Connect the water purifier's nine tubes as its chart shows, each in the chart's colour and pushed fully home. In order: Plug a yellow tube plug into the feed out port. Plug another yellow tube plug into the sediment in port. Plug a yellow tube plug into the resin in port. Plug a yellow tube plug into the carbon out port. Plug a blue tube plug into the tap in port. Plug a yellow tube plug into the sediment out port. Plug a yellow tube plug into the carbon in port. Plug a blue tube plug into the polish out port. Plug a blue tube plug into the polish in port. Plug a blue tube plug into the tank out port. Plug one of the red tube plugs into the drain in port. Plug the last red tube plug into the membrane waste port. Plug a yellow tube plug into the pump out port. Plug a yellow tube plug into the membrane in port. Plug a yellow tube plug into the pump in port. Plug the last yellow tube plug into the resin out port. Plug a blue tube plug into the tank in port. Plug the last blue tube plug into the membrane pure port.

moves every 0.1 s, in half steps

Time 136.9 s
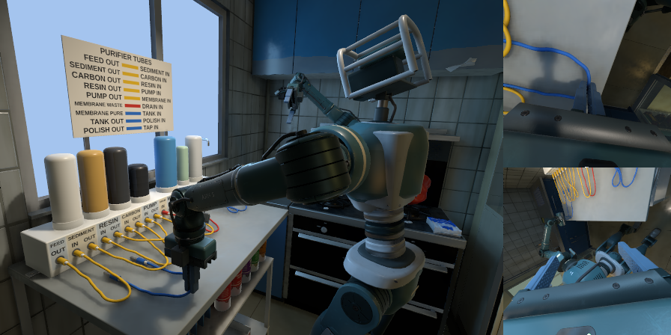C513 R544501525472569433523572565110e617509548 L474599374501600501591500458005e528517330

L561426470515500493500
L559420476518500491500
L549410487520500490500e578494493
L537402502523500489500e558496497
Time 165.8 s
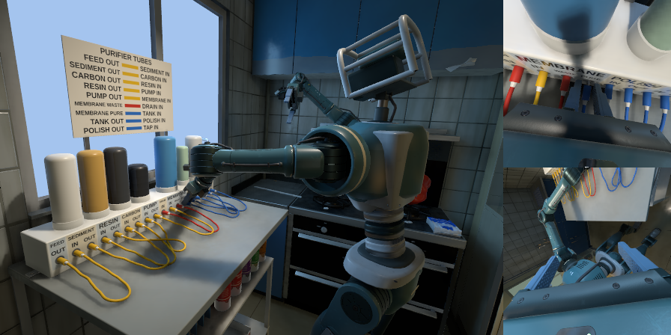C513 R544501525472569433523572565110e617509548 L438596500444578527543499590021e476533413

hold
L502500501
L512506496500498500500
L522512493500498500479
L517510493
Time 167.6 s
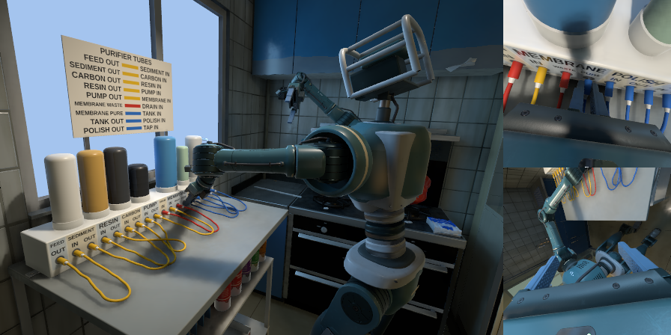C513 R545500525472569433523572565110e617509548 L439597500444578527542499591012e477533414

L503504499
L503504499500500500510
L502504501500500500509
L500504500
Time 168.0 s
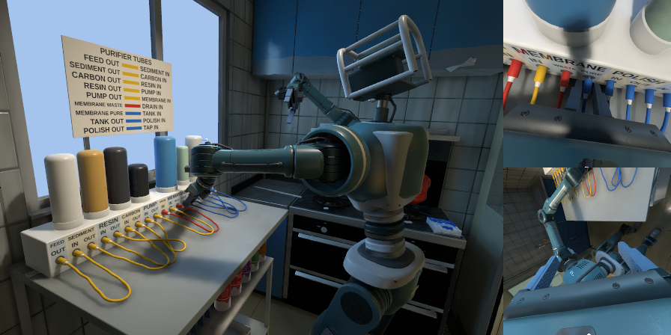C513 R544501526472569433523572565110e617509548 L439597499444579526542499591022e477533413

hold
hold
L503498499
L504500499500500500479
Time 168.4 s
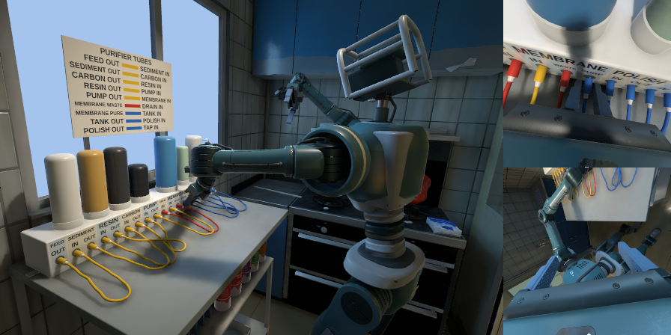C513 R544500525472569433523572565110e617509548 L439597499444578527542499591021e477533413

L504500499
hold
hold
L500500500
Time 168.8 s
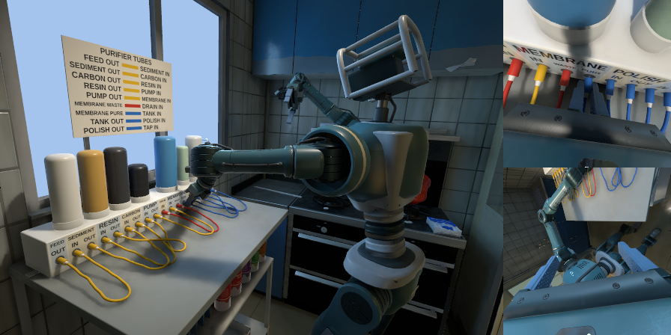C513 R544501526472569433523572565110e617509548 L440597499444578527542499591012e477533413

L490500505501500503500
L480500508502500505500
L470500513
L463498517504500508500
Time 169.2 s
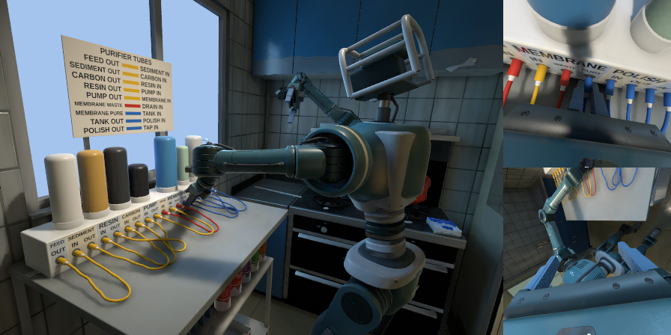C513 R545500525472569433523572565110e617509548 L439597499444578526542500591012e477534414

hold
L466498514
hold
hold
L463498515
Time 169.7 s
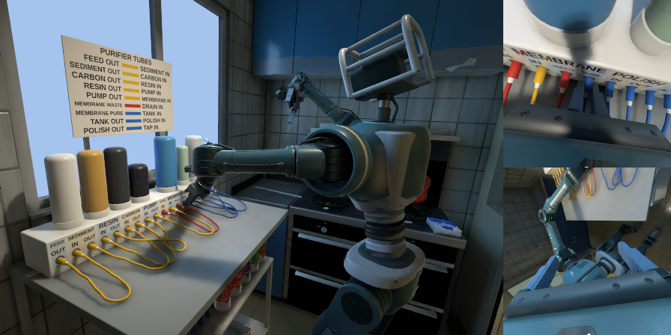C513 R545500525472569433523572565110e617509548 L439597500444578526542500591012e477534414

L460500518
hold
hold
hold
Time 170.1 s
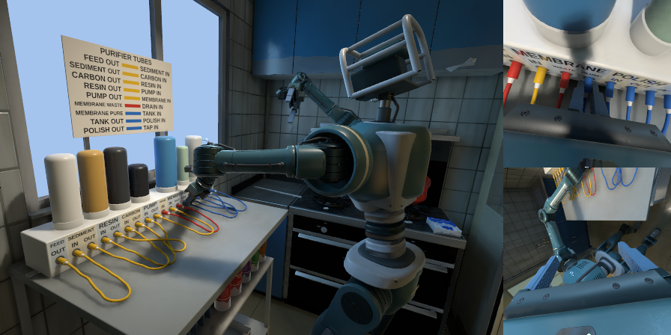C513 R545500525472569433523572565110e617509548 L439597500444578526542500591012e477534415

L480500508503500503500e500494500
L500500500502500501500e499492491
L503500499
L503500499502502501500
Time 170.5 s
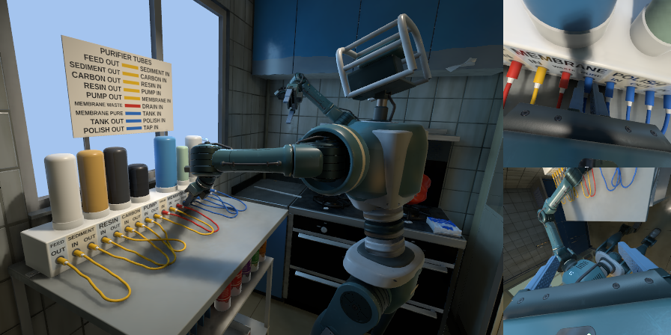C513 R544501526472569433523572565110e617508549 L439597500444578526542499591012e477533414

L503500499
hold
hold
L503500499500500500514
hold
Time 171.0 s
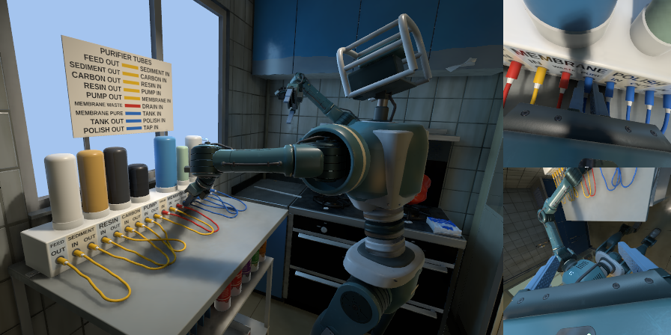C513 R544501526472569433523572565110e617508548 L439597500444578527542499591014e477533413

hold
hold
L500500500
hold
hold
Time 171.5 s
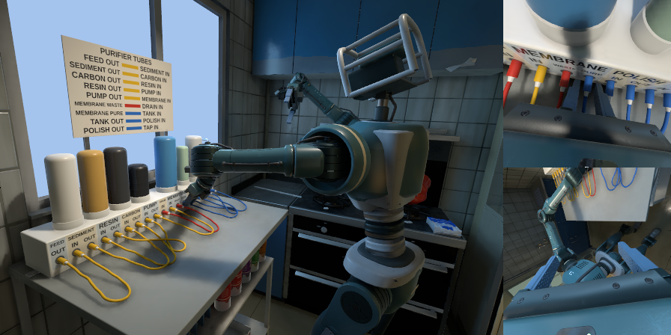C513 R544501525472569433523572565110e617508548 L439597499444578527542499591026e477533413

L510484495
L524466487
L542446476499500497500
L557436465496500492500
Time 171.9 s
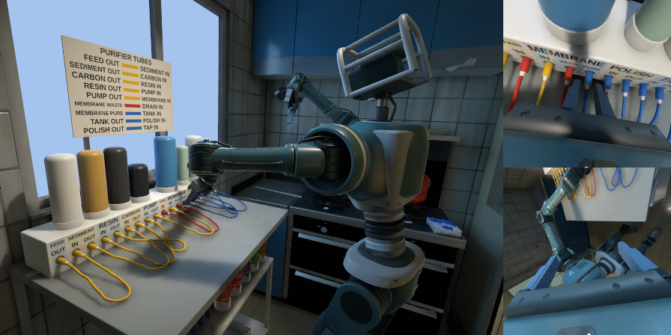C513 R544501526472569433523572565110e617508548 L444591497444579527542499591026e476531409

L566432457495500490500e500462456
L567436453495500490500
L567438453493500489500
L564440454494500487500
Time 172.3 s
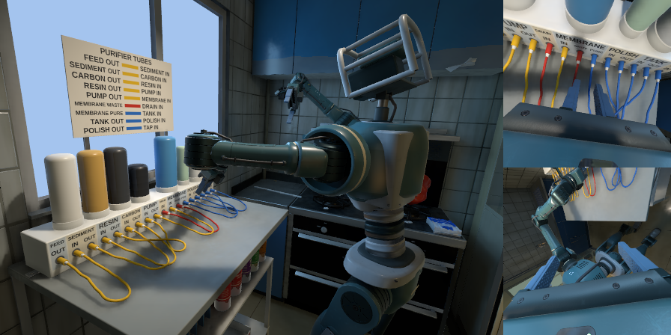C513 R544501525472569433523572565110e617509548 L458577487450583524542499591026e476524400

L555450462495500490500
L540466471496498492500
L522482486
L508494496
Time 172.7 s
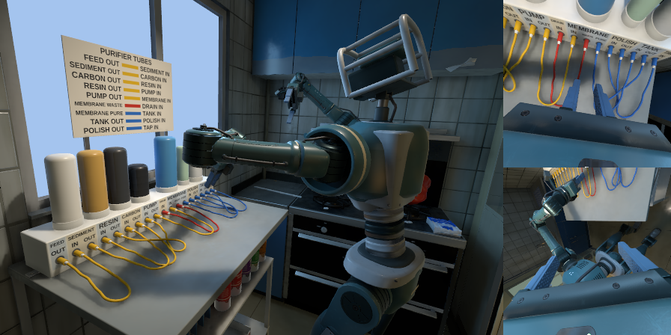C513 R544500525472569433523572565110e617508548 L466569481454586522542499591026e476521395

hold
hold
hold
hold
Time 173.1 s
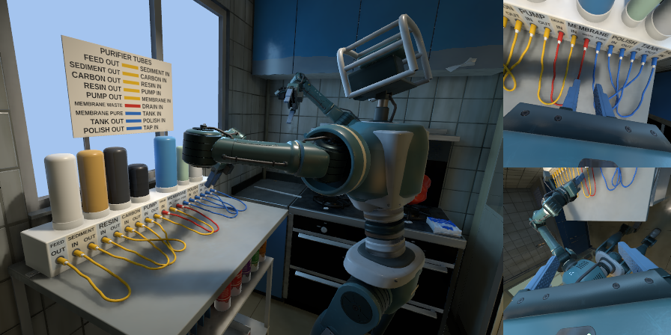C513 R544501525472569433523572565110e617509548 L467569481455586522542499591026e476521395

hold
hold
hold
hold
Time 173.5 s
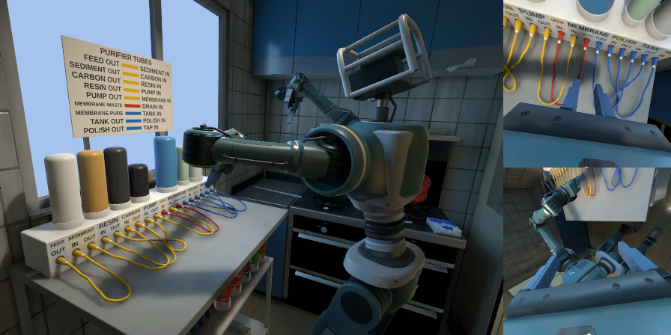C513 R544501525472569433523572565110e617508548 L466569481455586522542499591026e476521395

done
